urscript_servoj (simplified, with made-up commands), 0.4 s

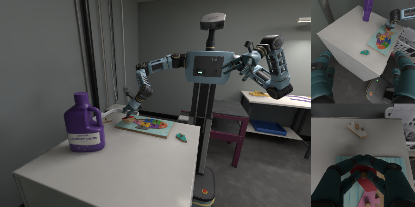R joints 54 66 -75 98 -141 97 35, 450 -484 78, 1 -65 -76, -100 -2 0, 0, tips 19 -6 130, 19 7 131, -19 13 131, -19 -12 132. L joints 45 39 -12 126 -95 94 -86, 443 114 382, 34 -69 -64, -85 -52 10, 112, tips 19 66 131, 19 -66 131, -19 -66 131, -19 66 131. Torso joints 915. Base. Camera 1255 -29 464, -90 -28 -33, -31 95 2
right: servoj([0.9407, 1.1497, -1.3059, 1.7132, -2.4557, 1.6897, 0.6022])
right: rq_move(255)
right: set_thumb([0.019, -0.006, 0.130])
right: set_index([0.019, 0.007, 0.131])
right: set_middle([-0.019, 0.013, 0.131])
right: set_ring([-0.019, -0.012, 0.132])
left: servoj([0.7857, 0.6864, -0.2022, 2.1956, -1.6494, 1.6355, -1.5004])
left: rq_move(0)
left: set_thumb([0.019, 0.066, 0.131])
left: set_index([0.019, -0.066, 0.131])
left: set_middle([-0.019, -0.066, 0.131])
left: set_ring([-0.019, 0.066, 0.131])
set_torso([0.915])
set_base([0.000, 0.000, 0.0000])

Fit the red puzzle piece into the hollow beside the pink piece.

right: servoj([0.9194, 1.1315, -1.3131, 1.6790, -2.4609, 1.6719, 0.6295])
right: set_thumb([0.019, -0.004, 0.129])
right: set_index([0.019, 0.003, 0.129])
right: set_middle([-0.019, 0.007, 0.129])
right: set_ring([-0.019, -0.005, 0.129])
